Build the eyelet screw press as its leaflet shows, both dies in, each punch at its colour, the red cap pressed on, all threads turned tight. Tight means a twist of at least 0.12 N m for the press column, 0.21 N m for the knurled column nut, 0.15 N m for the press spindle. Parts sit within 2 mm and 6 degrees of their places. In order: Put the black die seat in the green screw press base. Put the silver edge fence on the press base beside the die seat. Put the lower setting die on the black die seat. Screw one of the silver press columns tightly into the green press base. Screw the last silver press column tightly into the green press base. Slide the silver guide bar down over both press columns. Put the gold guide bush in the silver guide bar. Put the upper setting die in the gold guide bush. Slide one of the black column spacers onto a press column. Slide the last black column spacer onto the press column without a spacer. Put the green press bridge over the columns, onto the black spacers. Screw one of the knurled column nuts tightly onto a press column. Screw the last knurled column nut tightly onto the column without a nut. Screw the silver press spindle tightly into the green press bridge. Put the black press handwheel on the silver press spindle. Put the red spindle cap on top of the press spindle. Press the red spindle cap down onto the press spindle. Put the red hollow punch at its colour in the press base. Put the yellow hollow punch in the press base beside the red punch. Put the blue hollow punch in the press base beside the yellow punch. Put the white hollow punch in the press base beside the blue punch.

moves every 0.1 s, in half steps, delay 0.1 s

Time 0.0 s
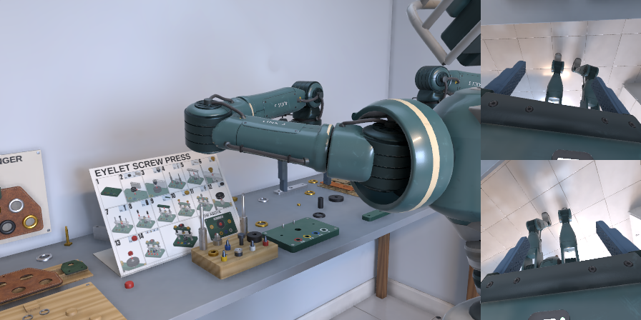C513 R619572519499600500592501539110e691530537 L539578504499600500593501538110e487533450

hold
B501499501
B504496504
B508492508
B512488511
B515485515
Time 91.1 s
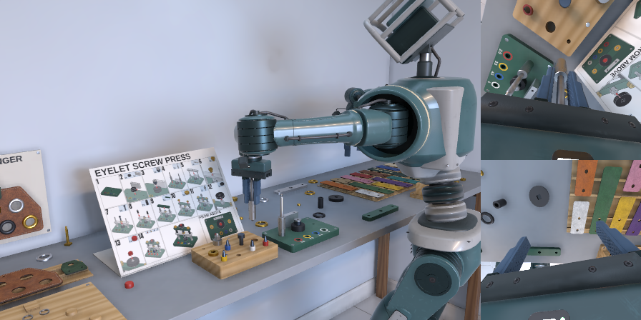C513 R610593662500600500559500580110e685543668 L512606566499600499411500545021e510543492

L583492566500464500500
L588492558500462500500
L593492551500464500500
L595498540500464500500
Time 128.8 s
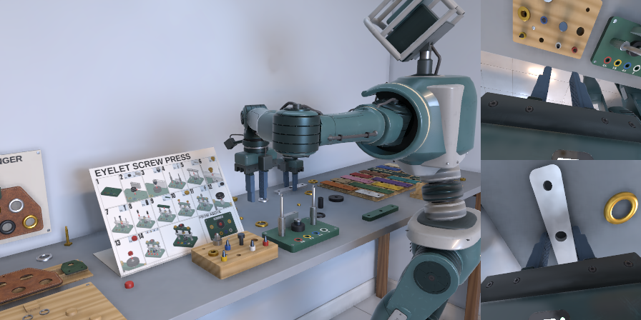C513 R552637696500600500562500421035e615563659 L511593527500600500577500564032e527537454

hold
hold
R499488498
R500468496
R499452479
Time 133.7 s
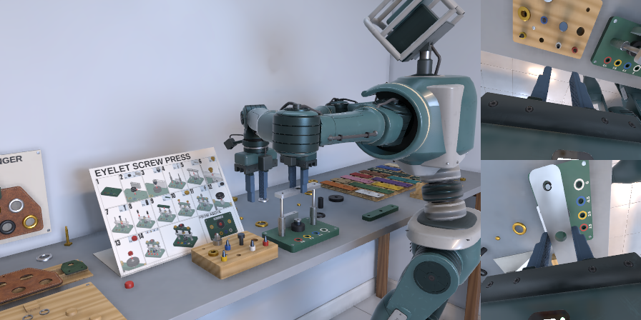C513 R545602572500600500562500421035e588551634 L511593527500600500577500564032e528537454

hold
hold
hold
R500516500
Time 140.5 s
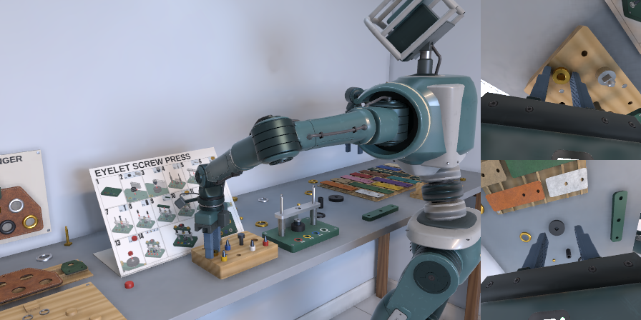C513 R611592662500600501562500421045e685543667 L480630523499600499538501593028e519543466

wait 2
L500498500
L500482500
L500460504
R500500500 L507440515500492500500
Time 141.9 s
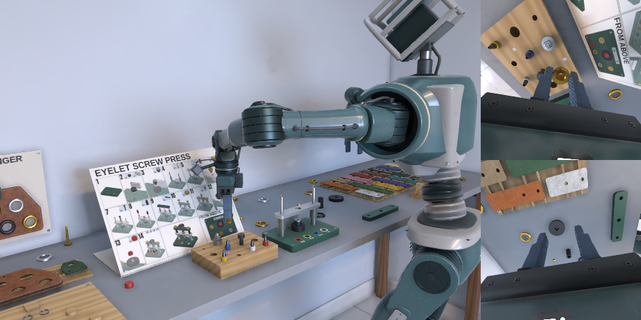C513 R610592662500600501562500421045e685543668 L493612552499600500501500600027e512537484

L554494575502466499500
L563494567502466499500e492490555
L575494560500466500500e494490558
L584494549500466500500e496492547
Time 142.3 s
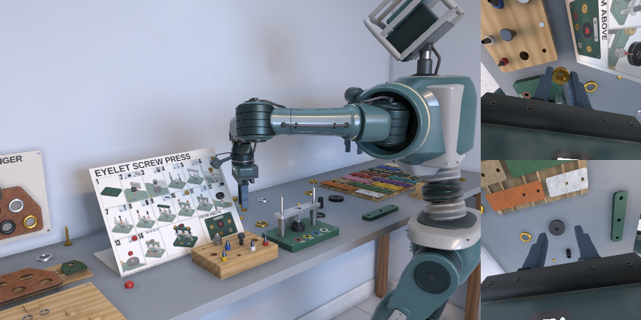C513 R610592662500600501562500421045e685543668 L506610569499600500476500597027e510536497

L590494536500466500500e499492543
L594494519502466499500
L596494506501468497500
L591498498499474498500
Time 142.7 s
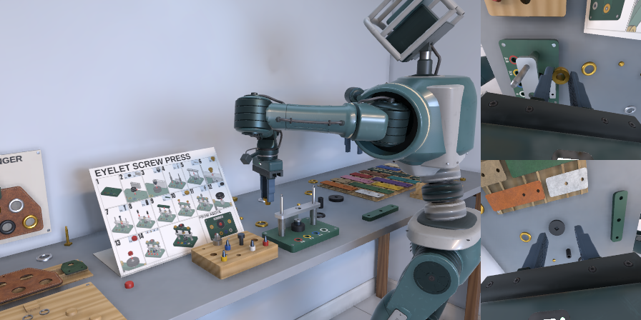C513 R610592662500600500562500421045e685544668 L526609575499600500452499588027e509535505

L578502494500478500500
L563504491500482500500
L546504490499488498500
L525504494
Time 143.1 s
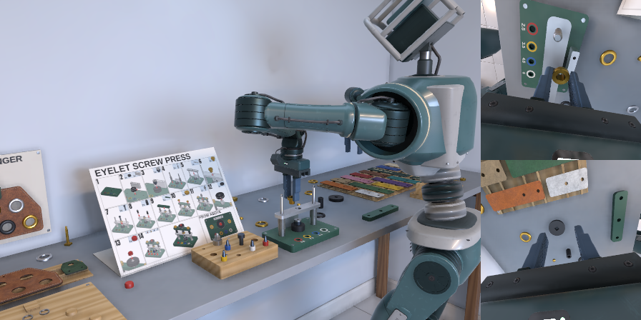C513 R610592662500600501562500421045e685544668 L542609574499600500440499580027e510535509

hold
L500500500
hold
hold
L500504500
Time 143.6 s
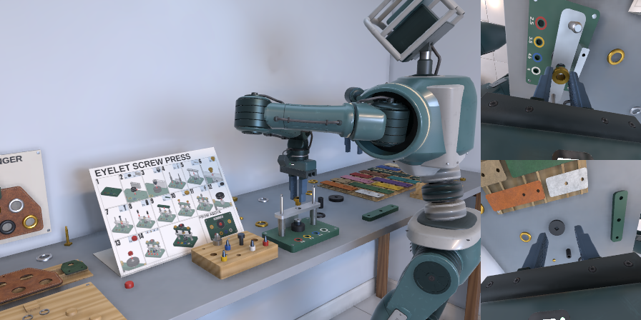C513 R610592662500600501562500421045e685544668 L544610574499600500439500579027e510535510

L500510500
L500512500498500501500
L499512498
L499510498
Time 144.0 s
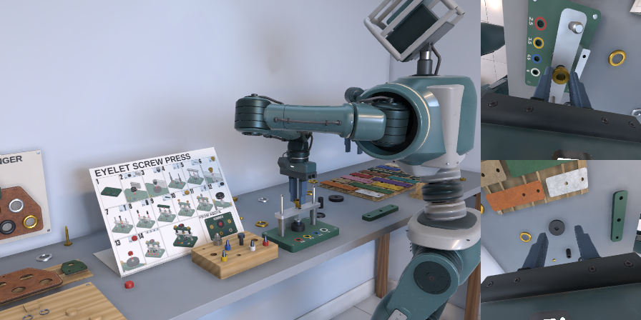C513 R610592662500600500562500421045e685544668 L544612573499600499439500579027e510536510

L500510500
L500512500
L500512500
L500510500e500498504
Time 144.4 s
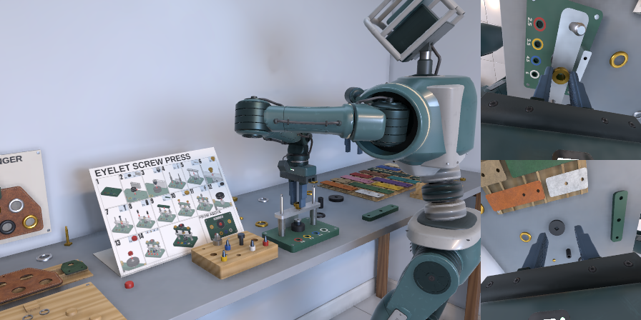C513 R610592662500600501562500421045e685544668 L544615574499600499439500579027e509538511

L500510500
L500510500
L500508500
hold
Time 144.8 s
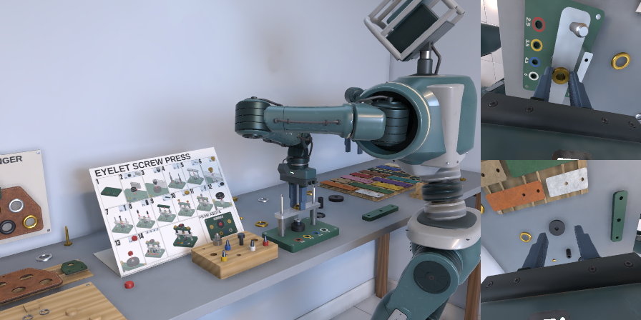C513 R610592662500600501562500421045e685543668 L544616574499600499439500579027e510538511

hold
L500500500
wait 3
L500502500500500500510
hold
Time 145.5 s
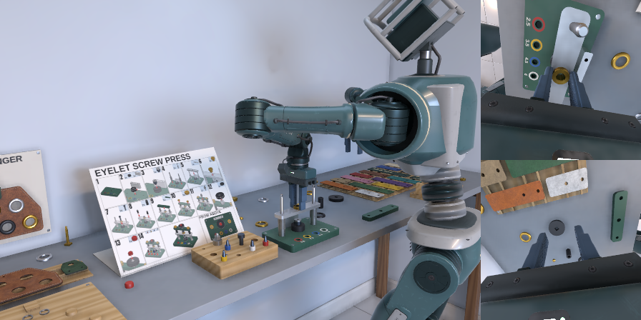C513 R610592662500600500562500421045e685543668 L544616574499600499439500579031e510538511

hold
L498502501
L500494500
L500476500
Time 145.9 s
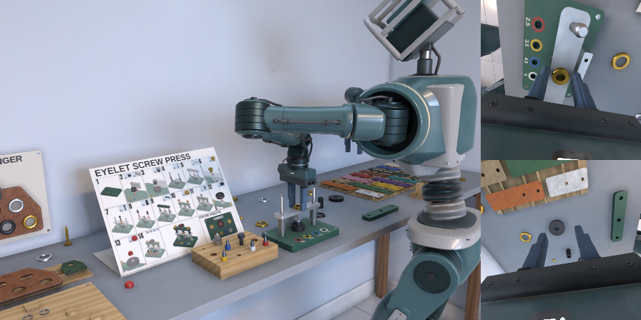C513 R610592662500600501562500421045e685543668 L544616574499600499439500579037e510538511

L495454496
L483436487
L467432473
L450440461
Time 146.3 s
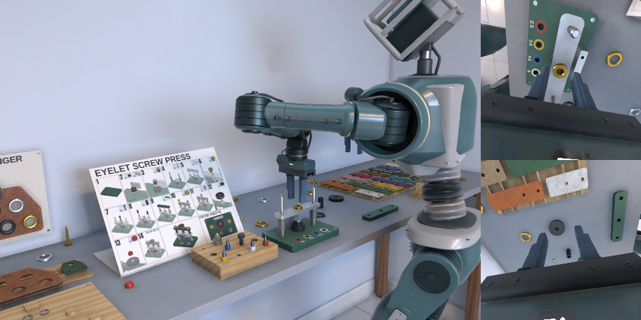C513 R610592662500600500562500421045e685543668 L541605572499600499439500579037e510532504

L435458449
L429488443502500499500
L426514442e514512416
L429536443e515518429
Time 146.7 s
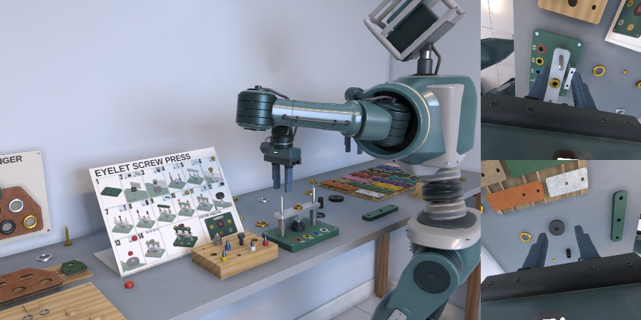C513 R610592662500600500562500421045e685543668 L525600558500600500439500579037e512532485

L430546445e516522438
L431552446500500500500e516524450
L435550449e515520460
L440546453
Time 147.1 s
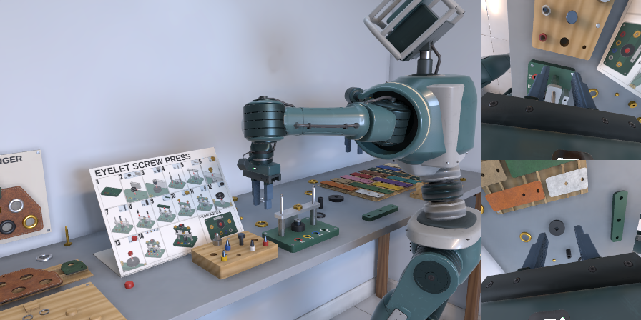C513 R610592662500600500562500421045e685543668 L511609548500600500439500579037e515536473

L449540459
L457532465
L468522475
L484512486
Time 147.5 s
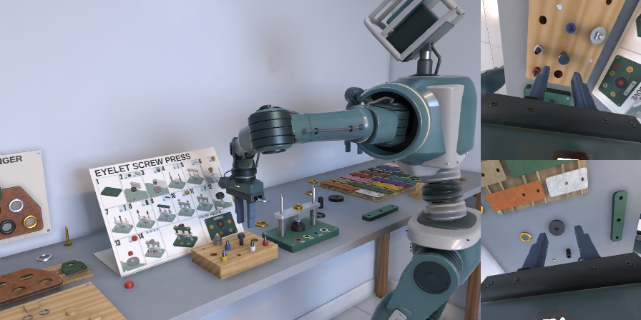C513 R610592662500600500562500421045e685543668 L500618538500600500439500579037e518539469

hold
hold
hold
hold
L498514501500500500494
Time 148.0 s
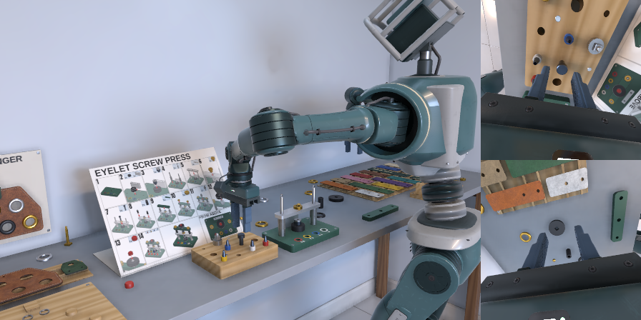C513 R610592662500600501562500421045e685544668 L500618538500600500439500579037e518540468

L497526502501498502500
L497532502
L497530499
L499518498
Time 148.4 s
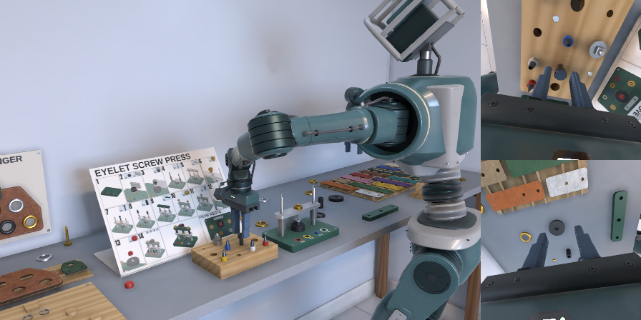C513 R610592662500600501562500421045e685544668 L499624538499600500438499579031e517542470

L500506500
hold
hold
L500500500500500500469
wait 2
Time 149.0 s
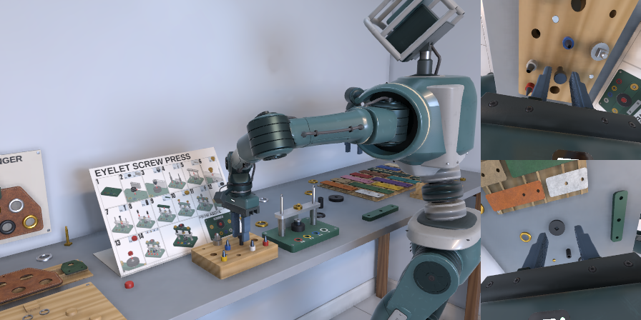C513 R610592662500600501562500421045e685544668 L499625538499600500438499579022e517542470

hold
L500498500
L500480500
L500458500
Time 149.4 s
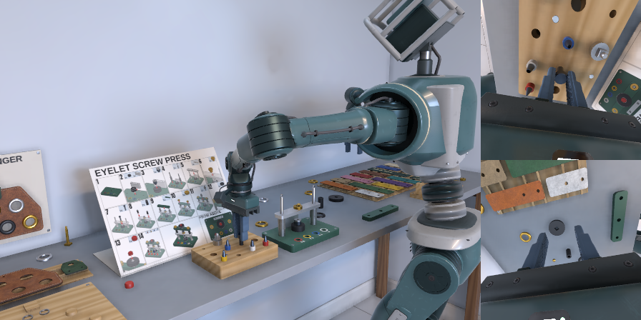C513 R610592662500600501562500421045e685544668 L499625538499600500438500579019e517541470

L502434503
L506420513e502472499
L523430540
L540446565
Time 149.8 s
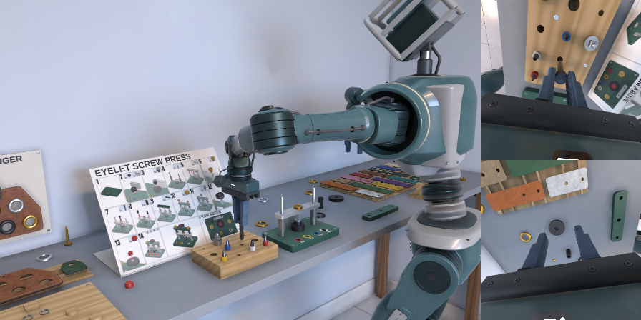C513 R610592662500600501562500421045e685542668 L500610540499600500438499578019e517536470

L553460578
L558466582e477476576
L565470578
L572470571
